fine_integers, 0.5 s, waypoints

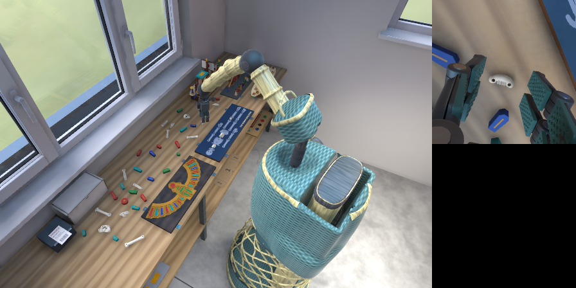R 825 -277 48, 0 1 -100, -83 56 0, 53. Base. Camera -178 785 1348, 44 -52 -73, -76 -65 1
82524,-27678,4780,-14674,27703,51,5333,0,0,0

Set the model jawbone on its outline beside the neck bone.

82442,-27688,627,-14690,27696,44,4736,5,0,2
